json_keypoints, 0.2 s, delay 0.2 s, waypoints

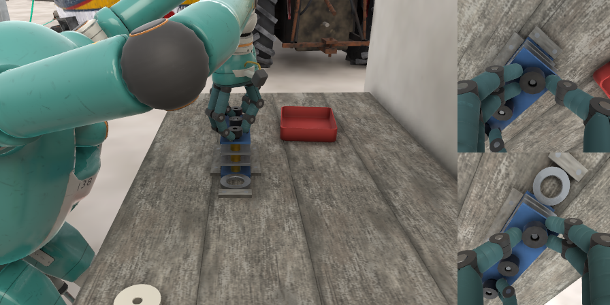R 452 -47 97, -1 4 -100, -78 -62 -2, 24, tips 0 -21 144, 12 21 146, -12 20 146. L 450 74 97, -1 -4 -100, 78 63 -3, 24, tips 0 21 145, 12 -20 146, -12 -21 147. Base. Camera 476 -783 385, -5 91 -42, 100 4 -2
{"right": {"points": [452.8, -51.5, 216.7, 469.5, -33.0, 97.3, 434.8, -60.6, 96.4], "thumb": [0.0, -21.3, 144.4], "index": [11.5, 20.6, 146.2], "middle": [-11.5, 19.7, 146.5]}, "left": {"points": [450.7, 78.4, 217.2, 467.0, 87.8, 96.6, 432.5, 60.0, 97.9], "thumb": [0.0, 20.7, 144.9], "index": [11.5, -20.0, 146.3], "middle": [-11.5, -21.4, 146.7]}, "base": [0.0, 0.0, 0.000]}

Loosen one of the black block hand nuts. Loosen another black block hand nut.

{"right": {"points": [453.6, -51.8, 216.8, 476.1, -53.6, 96.4, 429.0, -40.3, 97.4], "thumb": [0.0, -22.6, 144.6], "index": [11.5, 22.2, 146.2], "middle": [-11.5, 21.8, 146.3]}, "left": {"points": [451.8, 77.6, 216.8, 474.4, 66.5, 96.9, 426.7, 79.6, 96.9], "thumb": [0.0, 22.7, 144.9], "index": [11.5, -22.8, 146.2], "middle": [-11.5, -23.3, 146.7]}, "base": [-0.9, -0.3, 0.000]}
